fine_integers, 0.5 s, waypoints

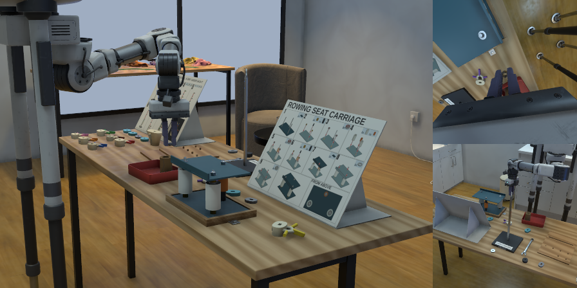R 443 -247 165, 0 0 -100, -96 28 0, 12. Base. Camera -299 -1731 539, 51 83 -23, 85 -52 0
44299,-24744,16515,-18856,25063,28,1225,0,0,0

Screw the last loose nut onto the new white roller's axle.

44487,-28963,17014,-28406,13260,53,626,6,-5,-2
